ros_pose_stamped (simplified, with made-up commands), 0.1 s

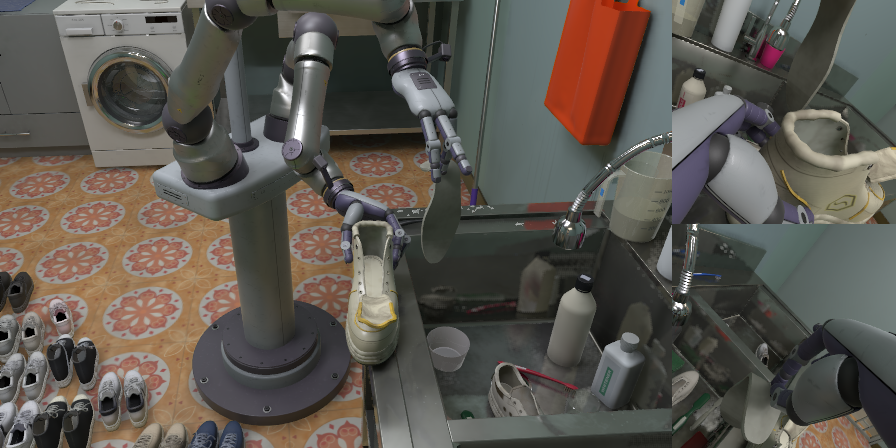R 644 -235 541, 13 -14 -98, 80 -57 19, 48, tips 23 56 132, 24 68 139, 5 172 109, -19 126 131. L 565 -289 349, 50 -76 -41, -84 -54 0, 67, tips 17 -9 137, 26 -93 138, 5 -91 138, -15 -90 134. Camera 1003 -1015 985, -48 68 -55, 82 57 -1
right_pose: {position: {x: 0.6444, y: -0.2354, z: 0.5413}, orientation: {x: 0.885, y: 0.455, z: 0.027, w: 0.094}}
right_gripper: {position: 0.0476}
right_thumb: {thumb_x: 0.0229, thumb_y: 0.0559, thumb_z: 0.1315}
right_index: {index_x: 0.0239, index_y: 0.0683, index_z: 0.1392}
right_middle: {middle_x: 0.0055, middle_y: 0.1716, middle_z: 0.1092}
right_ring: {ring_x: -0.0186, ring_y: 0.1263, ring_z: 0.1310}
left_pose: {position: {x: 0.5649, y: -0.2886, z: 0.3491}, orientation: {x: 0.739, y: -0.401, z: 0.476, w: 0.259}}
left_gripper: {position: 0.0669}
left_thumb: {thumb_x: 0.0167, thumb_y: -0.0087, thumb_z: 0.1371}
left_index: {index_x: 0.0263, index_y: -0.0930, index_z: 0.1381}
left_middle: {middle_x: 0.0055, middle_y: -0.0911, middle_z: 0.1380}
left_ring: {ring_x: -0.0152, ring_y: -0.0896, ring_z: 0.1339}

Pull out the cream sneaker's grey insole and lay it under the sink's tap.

right_pose: {position: {x: 0.6604, y: -0.2321, z: 0.5072}, orientation: {x: 0.869, y: 0.486, z: 0.024, w: 0.090}}
right_gripper: {position: 0.0331}
right_thumb: {thumb_x: 0.0242, thumb_y: 0.0635, thumb_z: 0.1276}
right_index: {index_x: 0.0229, index_y: 0.0564, index_z: 0.1353}
right_middle: {middle_x: 0.0055, middle_y: 0.1713, middle_z: 0.1094}
right_ring: {ring_x: -0.0183, ring_y: 0.1256, ring_z: 0.1311}
left_pose: {position: {x: 0.5578, y: -0.2785, z: 0.3551}, orientation: {x: 0.738, y: -0.401, z: 0.476, w: 0.259}}
left_gripper: {position: 0.0883}
left_thumb: {thumb_x: 0.0167, thumb_y: 0.0023, thumb_z: 0.1371}
left_index: {index_x: 0.0273, index_y: -0.1060, index_z: 0.1381}
left_middle: {middle_x: 0.0055, middle_y: -0.1051, middle_z: 0.1380}
left_ring: {ring_x: -0.0162, ring_y: -0.1056, ring_z: 0.1339}
